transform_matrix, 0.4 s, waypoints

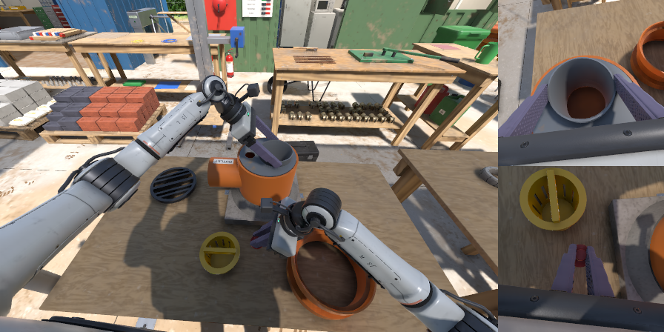R 370 20 83, 7 46 -89, 99 -16 0, 16. L 599 -9 237, 8 -68 -73, -99 -11 -1, 108. Base. Camera 151 11 612, 70 10 -71, 14 -99 0
right matrix: 0.141 0.987 0.072 0.370 0.874 -0.159 0.459 0.020 0.464 -0.002 -0.886 0.083; gripper: 0.016
left matrix: 0.078 -0.994 0.080 0.599 -0.727 -0.112 -0.678 -0.009 0.683 -0.005 -0.731 0.237; gripper: 0.108
base: 0.000 0.000 0.000

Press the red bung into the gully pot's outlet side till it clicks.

right matrix: 0.141 0.987 0.072 0.370 0.874 -0.159 0.459 0.020 0.464 -0.001 -0.886 0.084; gripper: 0.000
left matrix: 0.078 -0.994 0.081 0.599 -0.726 -0.112 -0.678 -0.008 0.683 -0.006 -0.730 0.229; gripper: 0.090
